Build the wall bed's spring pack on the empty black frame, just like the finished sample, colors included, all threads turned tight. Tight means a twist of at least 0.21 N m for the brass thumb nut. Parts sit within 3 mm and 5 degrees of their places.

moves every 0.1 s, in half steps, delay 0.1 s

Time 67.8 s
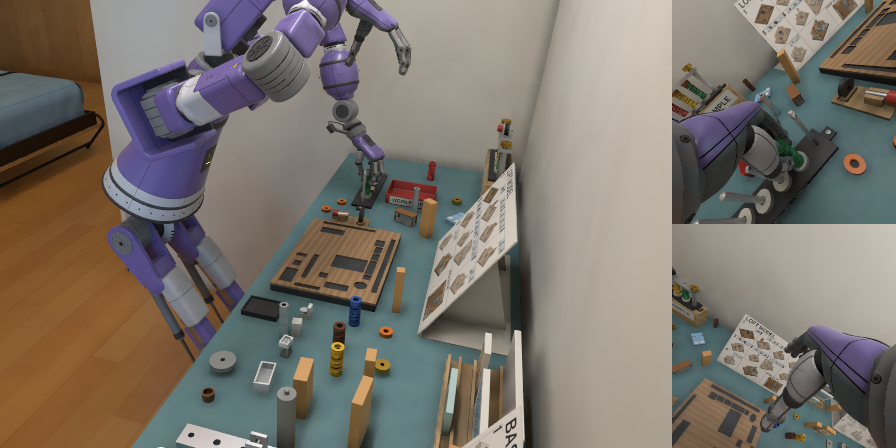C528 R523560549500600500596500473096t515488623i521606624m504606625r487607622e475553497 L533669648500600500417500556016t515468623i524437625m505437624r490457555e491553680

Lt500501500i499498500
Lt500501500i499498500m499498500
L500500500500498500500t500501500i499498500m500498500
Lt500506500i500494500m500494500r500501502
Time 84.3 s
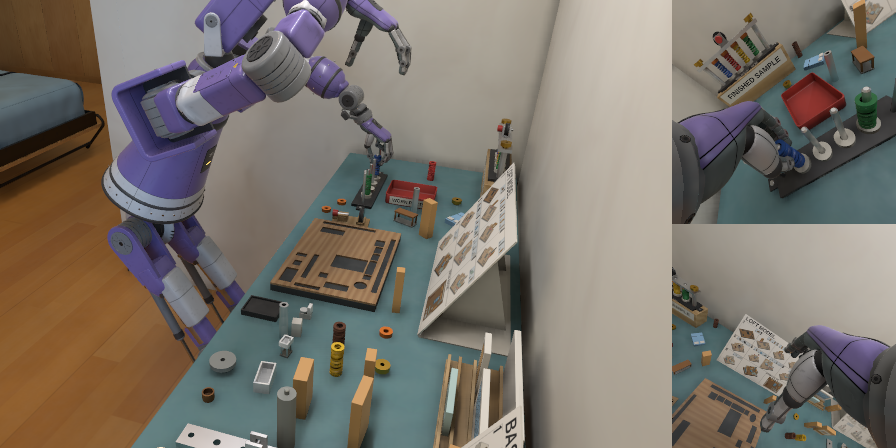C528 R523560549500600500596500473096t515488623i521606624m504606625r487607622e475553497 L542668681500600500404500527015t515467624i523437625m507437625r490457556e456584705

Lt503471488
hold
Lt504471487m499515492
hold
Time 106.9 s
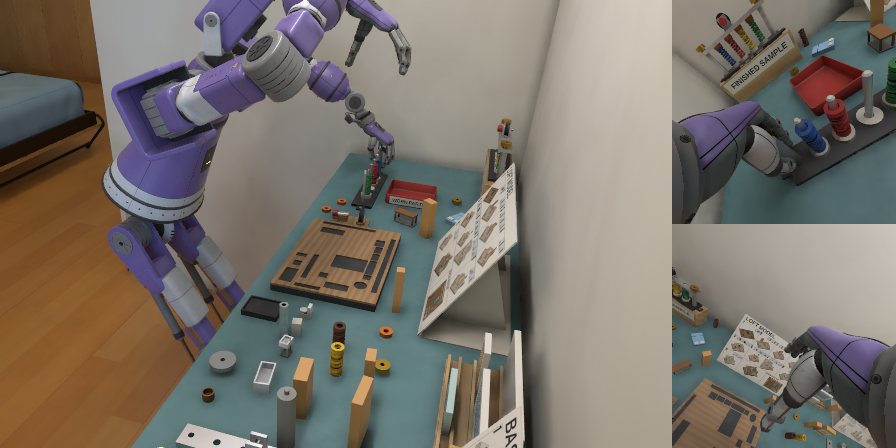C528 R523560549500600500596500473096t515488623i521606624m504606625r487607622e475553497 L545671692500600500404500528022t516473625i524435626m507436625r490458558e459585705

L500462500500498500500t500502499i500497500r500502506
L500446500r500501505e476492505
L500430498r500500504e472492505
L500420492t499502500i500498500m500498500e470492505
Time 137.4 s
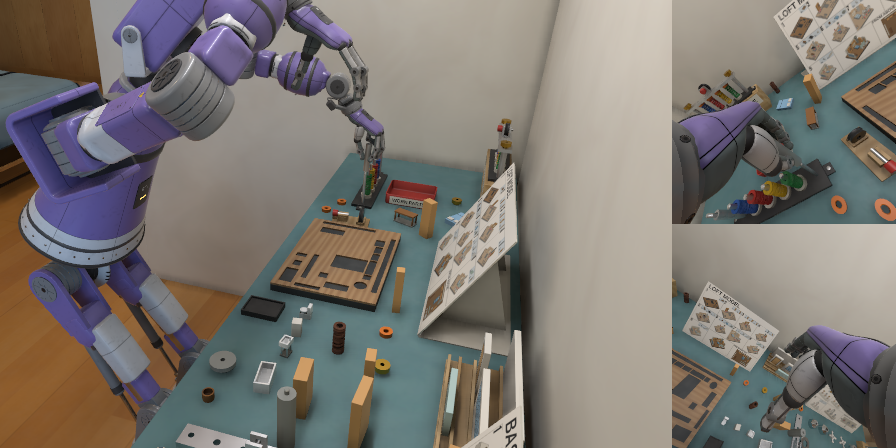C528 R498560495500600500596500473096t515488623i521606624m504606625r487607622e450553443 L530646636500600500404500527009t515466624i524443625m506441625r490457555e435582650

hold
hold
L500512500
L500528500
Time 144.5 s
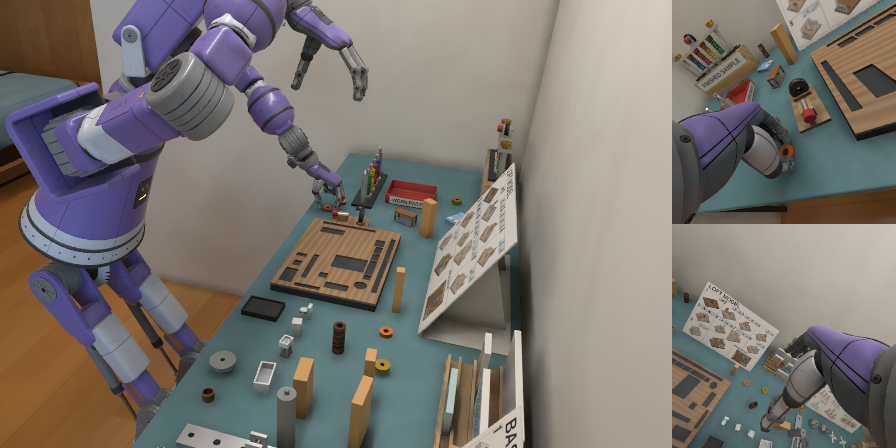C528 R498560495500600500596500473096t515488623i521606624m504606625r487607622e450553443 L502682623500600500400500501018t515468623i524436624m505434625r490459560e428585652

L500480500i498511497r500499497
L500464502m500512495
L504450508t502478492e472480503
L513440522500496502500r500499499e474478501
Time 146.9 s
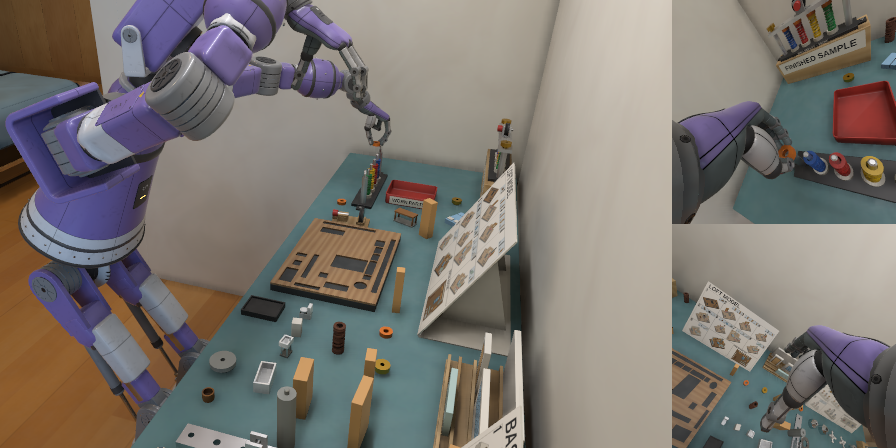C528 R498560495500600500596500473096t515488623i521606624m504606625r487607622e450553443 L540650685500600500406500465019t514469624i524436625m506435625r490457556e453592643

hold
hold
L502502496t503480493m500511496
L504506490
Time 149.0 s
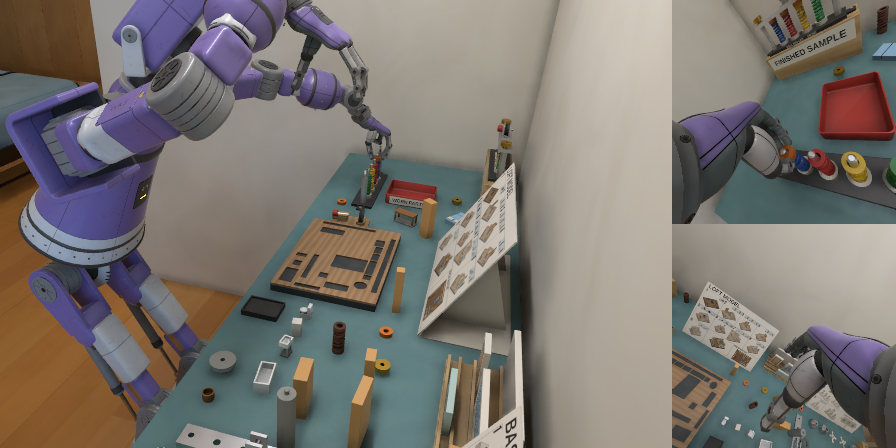C528 R498560495500600500596500473096t515488623i521606624m504606625r487607622e450553443 L542661680500600500406500466021t515471624i524435625m507434625r490457556e453595643

Lt500501500i500497500m500498500
L500500500500498500500t500502500i500497500m500497500
L500492500t500508500i500494500m500494500r500502504
L500480500500498500500r500501505
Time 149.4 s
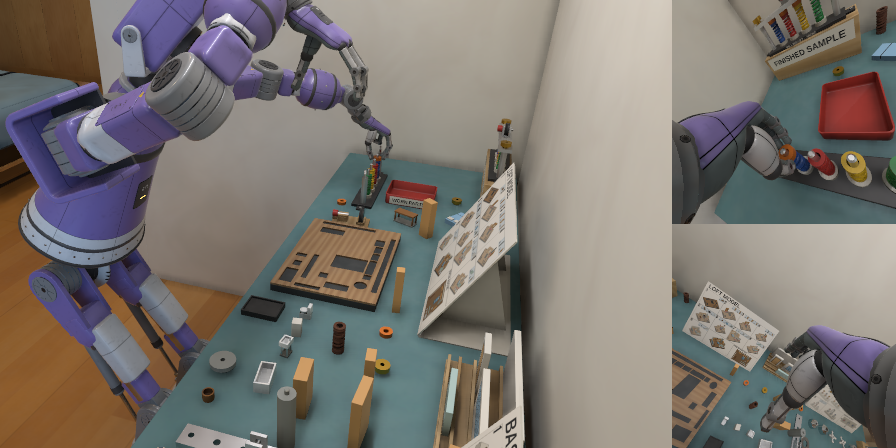C528 R498560495500600500596500473096t515488623i521606624m504606625r487607622e450553443 L542661680500600500406500466026t514473624i524432625m507431625r490457556e453594643

L500462498m500497500r500501505
L500450490r500501506
L499444470500502500500i500498500
L498450450500506500500t501501500m500499500r500501504
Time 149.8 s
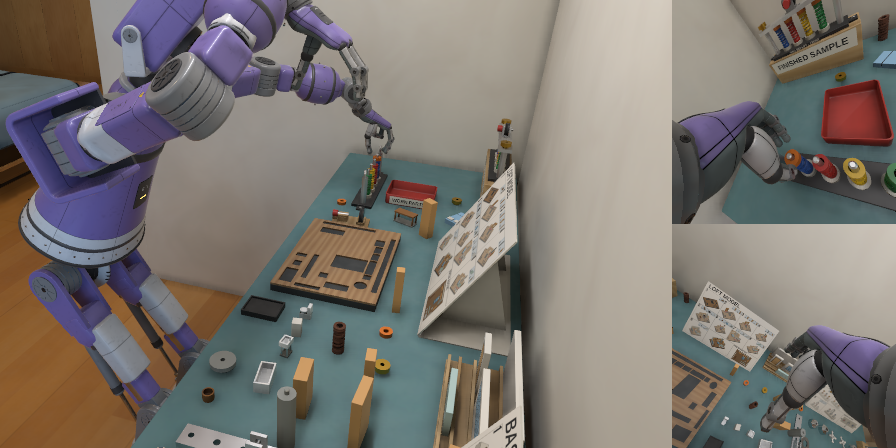C528 R498560495500600500596500473096t515488623i521606624m504606625r487607622e450553443 L542652678500600500406500465037t514479624i524428625m507427625r490459563e449591645

L497466420500508500500i500499500
L495484398498510500500
L494494380498512500500
L494500372500512502500
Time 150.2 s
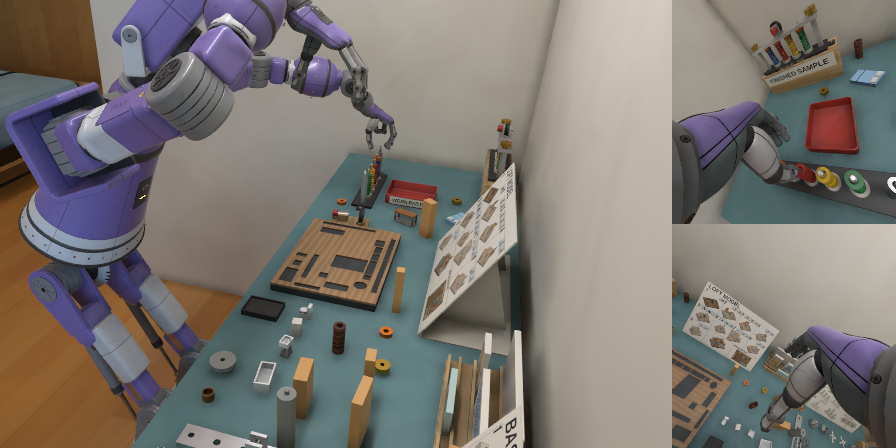C528 R498560495500600500596500473096t515488623i521606624m504606625r487607622e450553443 L541646660500600500404501471039t515480624i524426625m507426625r490460566e443587648

L496504370500512502500
L496504368498512500500
L496502368498512500500
L494502368498512500500
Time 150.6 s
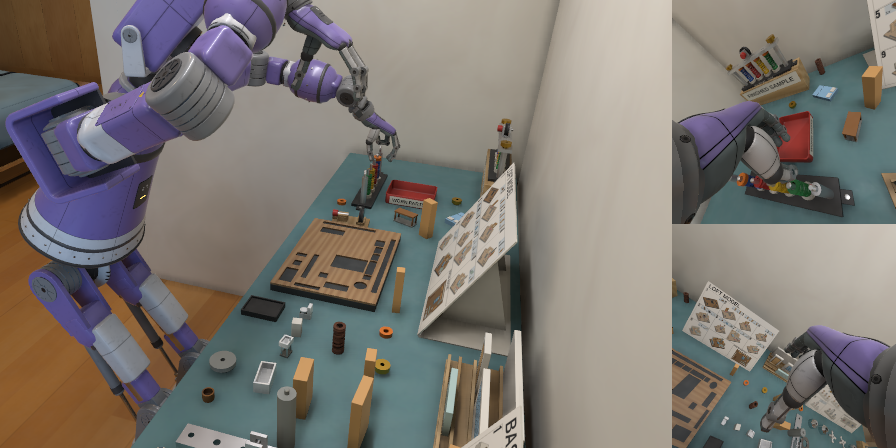C528 R498560495500600500596500473096t515488623i521606624m504606625r487607622e450553443 L540646633500600501402500479039t515480624i524426625m507426625r490460566e445587647

L494502366498512502500
L494504370500512502500
L496504370500514500500e547518477
L496502370500514500500
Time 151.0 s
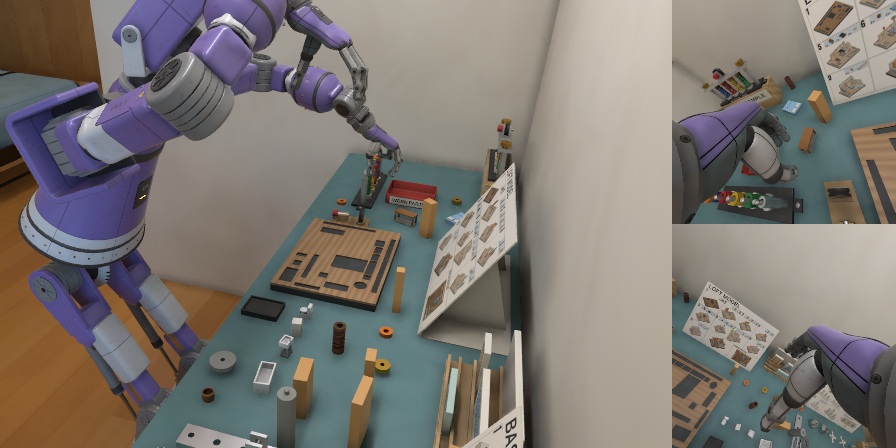C528 R498560495500600500596500473096t515488623i521606624m504606625r487607622e450553443 L539647606500600500401500488039t515480624i524426625m507426625r490460566e453592643

L496498368500512500500
L494502370500512502500
L496504370498512500500
L496502370498512500500e566522438
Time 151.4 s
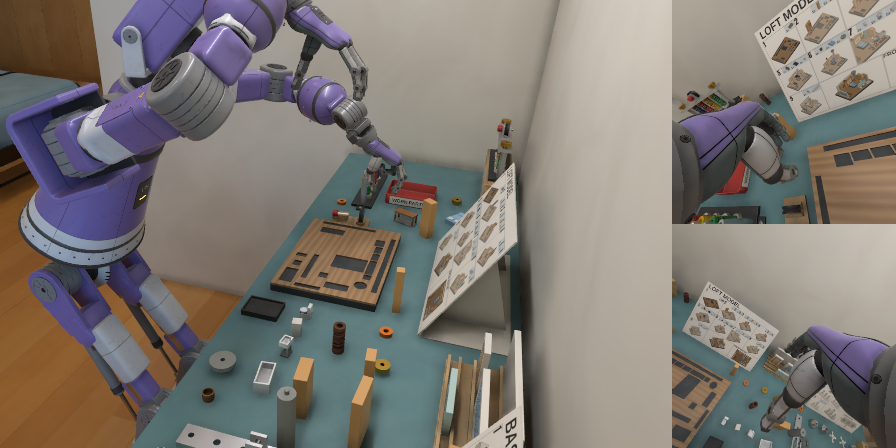C528 R498560495500600500596500473096t515488623i521606624m504606625r487607622e450553443 L539647574500600500400500498039t515480624i524426625m507426625r490460566e467597634

L494502372500512500500e566518430
L494502368500512500500e566520420
L494504368500512500500e561522414
L496502372500512500500e555518410
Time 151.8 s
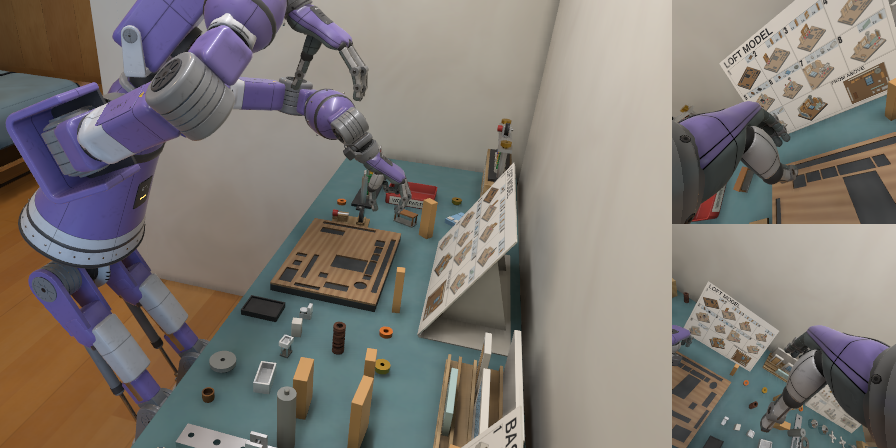C528 R498560495500600500596500473096t515488623i521606624m504606625r487607622e450553443 L538648550500600500400500506039t515480624i524426625m507426625r490460566e480602617

L496502370500512500500e551514400
L494502368500512500500e543512397
L494500372500512498500e535508397
L494502370498512500500e529506393
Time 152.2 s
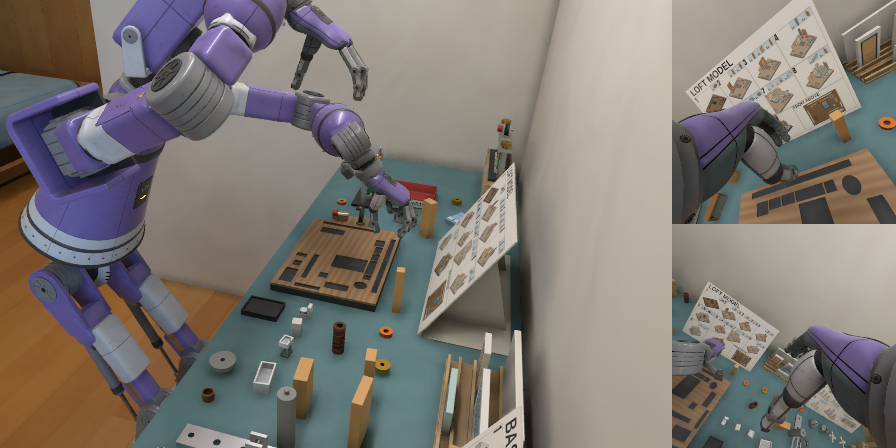C528 R498560495500600500596500473096t515488623i521606624m504606625r487607622e450553443 L537648523500600501401500514039t515480624i524426625m507426625r490460566e490604596

L494504368498512500500e520506387
L496504376500512498500e511502392
L497514390500512498500
L497528410500510498500
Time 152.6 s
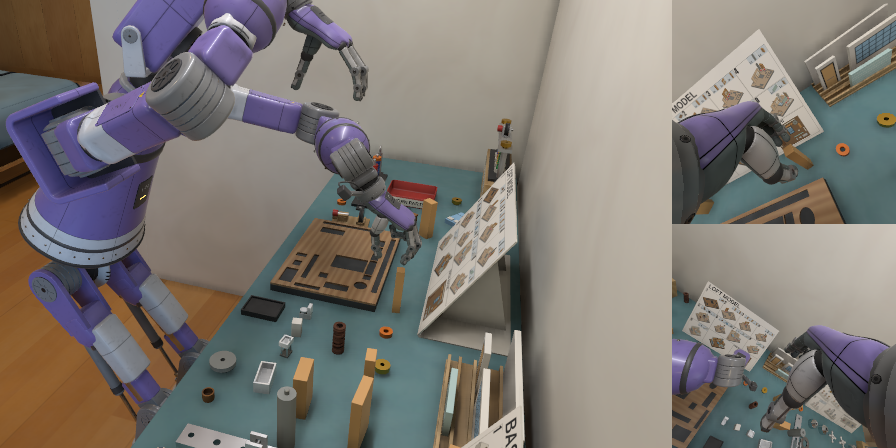C528 R498560495500600500596500473096t515488623i521606624m504606625r487607622e450553443 L536650493500600501403500524039t515480624i524426625m507426625r490460566e493605573

L498550440
L499564462498504500500
L500568486
L500562496e492526494
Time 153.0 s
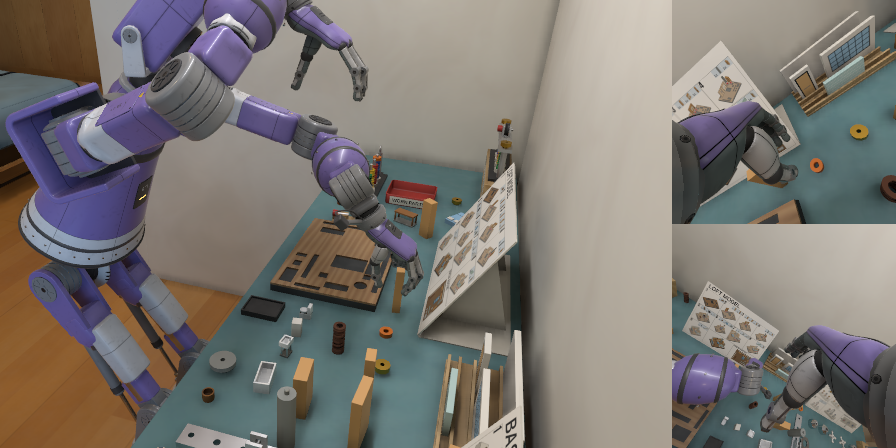C528 R498560495500600500596500473096t515488623i521606624m504606625r487607622e450553443 L536661484499600500404499527039t515480624i524426625m507426625r490460566e491611564

L500550500e494518498
L500528502
L500514502
hold
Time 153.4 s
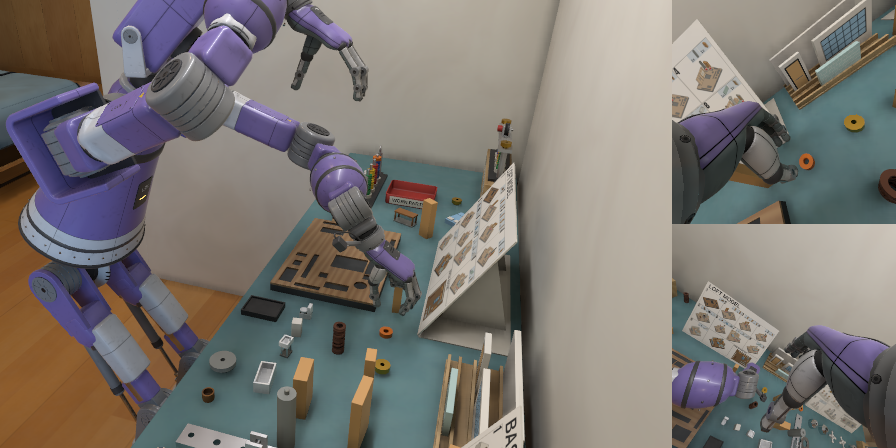C528 R498560495500600500596500473096t515488623i521606624m504606625r487607622e450553443 L536668484500600500404500527039t515480624i524426625m507426625r490460566e490613563

hold
L500500500
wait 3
L500508498
L498520494
L498534490
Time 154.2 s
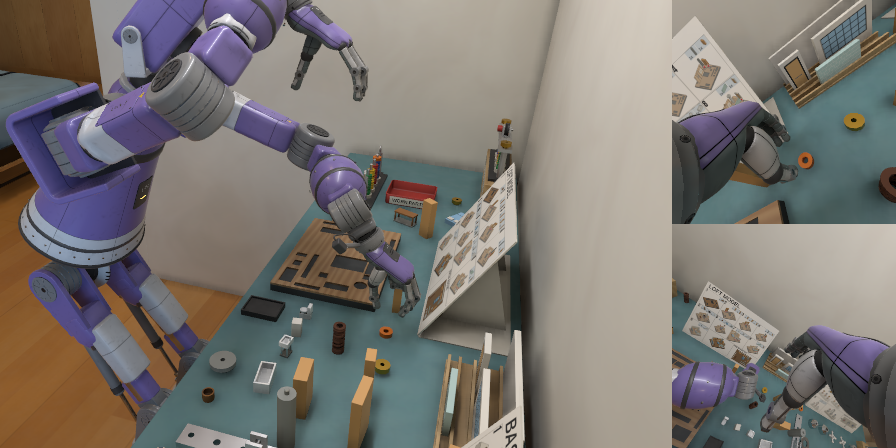C528 R498560495500600500596500473096t515488623i521606624m504606625r487607622e450553443 L536670484500600500404500527039t515480624i524426625m507426625r490460566e489614563

L498544488
L498548490
L498542494
L498530498
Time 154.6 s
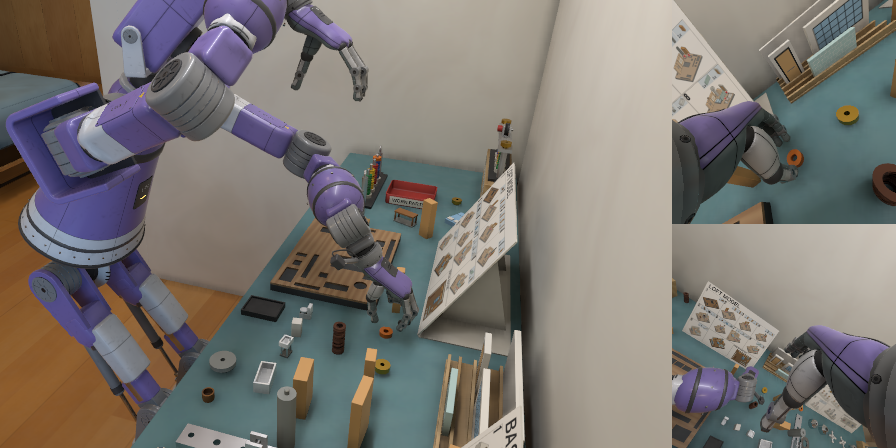C528 R498560495500600500596500473096t515488623i521606624m504606625r487607622e450553443 L536679482499600500404499527039t515480624i524426625m507426625r490460566e487619559

L500516500
L500508500
hold
hold
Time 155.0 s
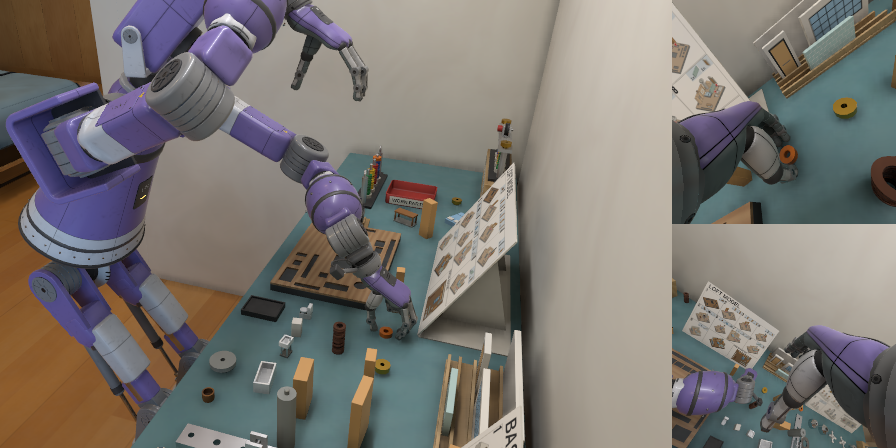C528 R498560495500600500596500473096t515488623i521606624m504606625r487607622e450553443 L535682482500600500404500527039t515480624i524426625m507426625r490460566e486620559

hold
L500500502500502500500t500495500i500506500m500506500
Lt500489500i500511500m500511500
Lt500494500i500506500m500506500
L500500498500498500500t500489498i499505499m499505498r500500499
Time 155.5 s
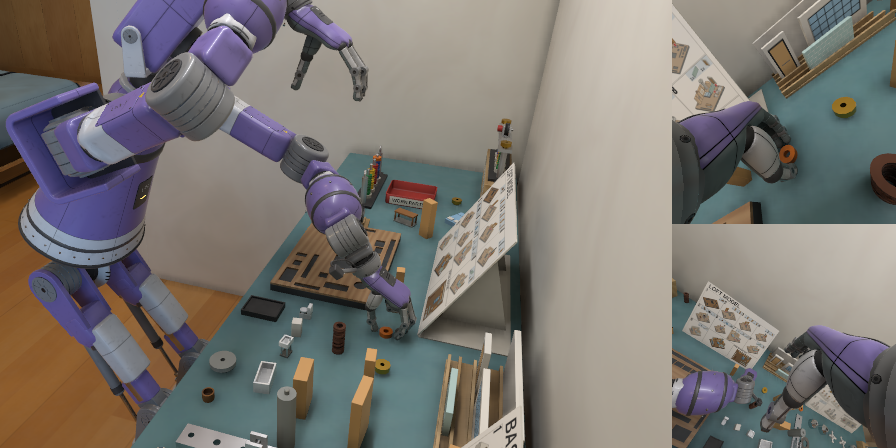C528 R498560495500600500596500473096t515488623i521606624m504606625r487607622e450553443 L535682482500600500404500528026t515474624i524433626m507433625r490460566e486620559

Lt502475492i498512496m499511495r500500497
Lt504462483i497520493m499518492
Lt505463482i497522492m499518492r500500497
Lt505463482i497523492m499519492r500500497
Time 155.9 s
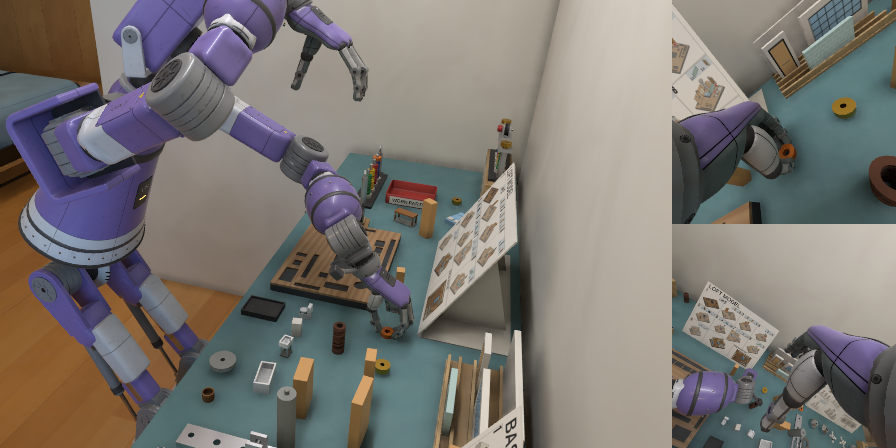C528 R498560495500600500596500473096t515488623i521606624m504606625r487607622e450553443 L535682482500600500404500527018t515468623i523434625m506436624r490459563e486620559

Lt505464482i497523491
Lt505465483m500518492r500500497
Lt504469486i498520493m501515494r500500497
L500492502t503472488i499518494m501513494
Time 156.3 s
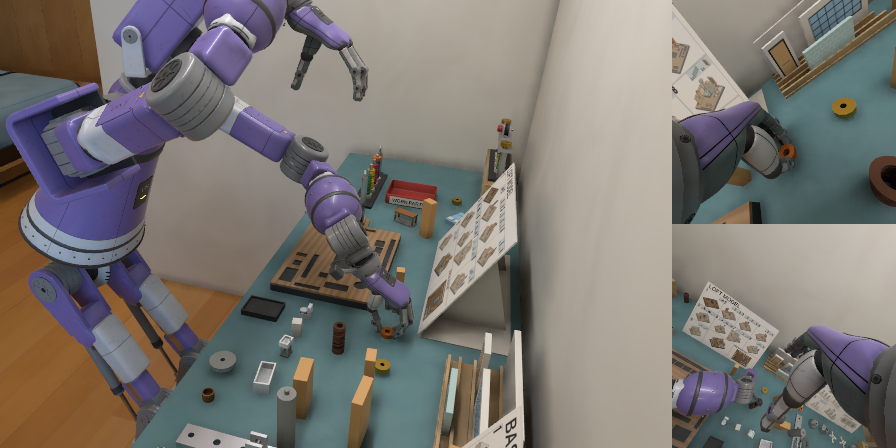C528 R498560495500600500596500473096t515488623i521606624m504606625r487607622e450553443 L535682482500600500404500527018t515468624i523435625m505437624r490459559e486620559

L500480502t503475490i499517495m500512495r500499498
L500460500t502477491i498515495m499511495r500499498e512476506
L500442500t502479493i497514496m499510496
L500424498t502481494i497513496m500508497r500499499
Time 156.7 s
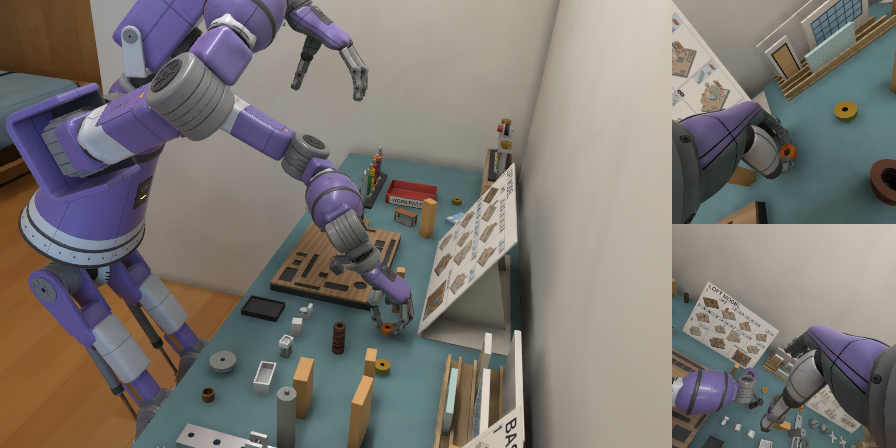C528 R498560495500600500596500473096t515488623i521606624m504606625r487607622e450553443 L535676482500600500404500527018t515468624i525435626m505437624r490459557e488616560

L500414500t502482494i498512496
L500410502t502482494m501507497r499498499
L500412508e516456513
L501428526500498500500t503479493i498512496m500508497e515462528
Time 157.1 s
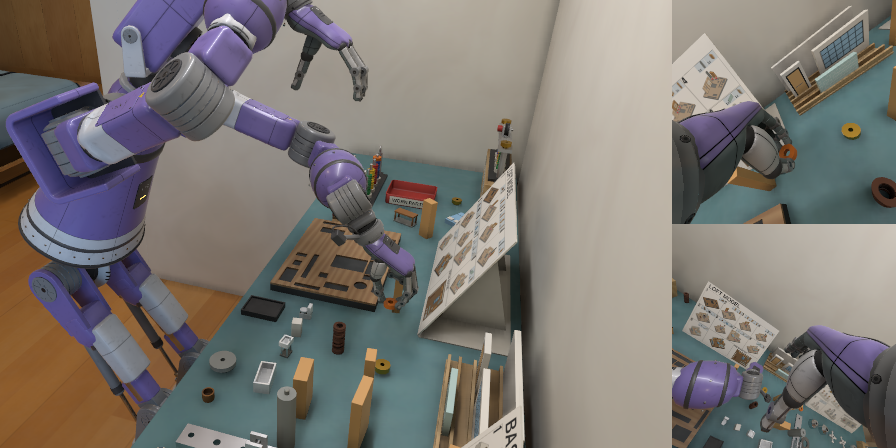C528 R498560495500600500596500473096t515488623i521606624m504606625r487607622e450553443 L535658482500600500404500527019t515469624i524435625m506437625r490457556e491608563

L504444550t503477492i498513496m500509496e514472548
L502464578500496500500t503476491m499510496
L503482600502496502500
L504494618502494502500i497514495
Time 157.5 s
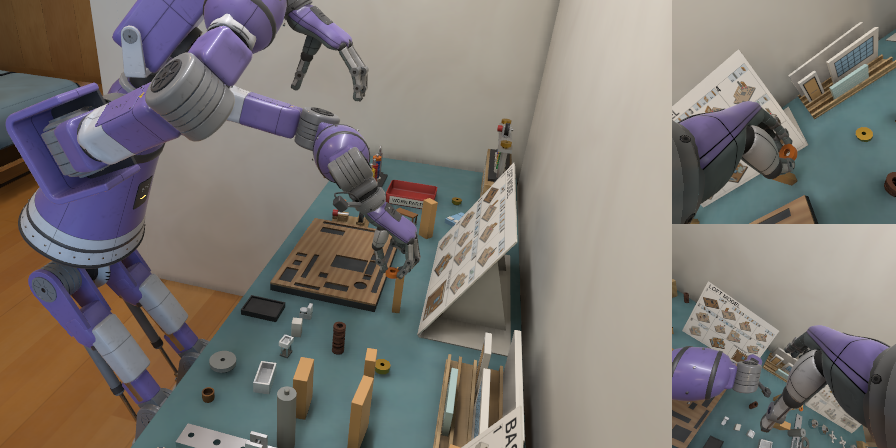C528 R498560495500600500596500473096t515488623i521606624m504606625r487607622e450553443 L536648497500600500403500524018t515469624i525435625m506437624r489456555e493605577

L504500626500494502500e486498617
L504504630500494500500e476494619
L504504632500494500500e468492615
L502504630500494502500e459490609
